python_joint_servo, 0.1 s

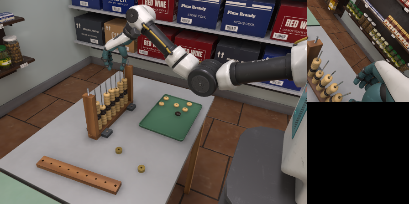R joints 57 7 67 21 -90 -24, 671 -242 235, 0 0 -100, 90 43 0, 31, tips 14 24 124, 21 70 126, 4 70 125, -13 70 122, -28 72 109. Torso joints 370. Base. Camera 166 441 650, 36 -74 -57, -88 -46 4
arm.servo_j([1.003, 0.120, 1.177, 0.370, -1.571, -0.413])
arm.gripper.move(0.031)
arm.move_thumb(0.014, 0.024, 0.124)
arm.move_index(0.021, 0.070, 0.126)
arm.move_middle(0.004, 0.070, 0.125)
arm.move_ring(-0.013, 0.070, 0.122)
arm.move_little(-0.028, 0.072, 0.109)
torso.move(0.370)
base.move(0.000, 0.000, 0.000)

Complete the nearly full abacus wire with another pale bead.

arm.servo_j([0.979, 0.190, 1.324, 0.440, -1.693, -0.380])
arm.move_thumb(0.015, 0.024, 0.124)
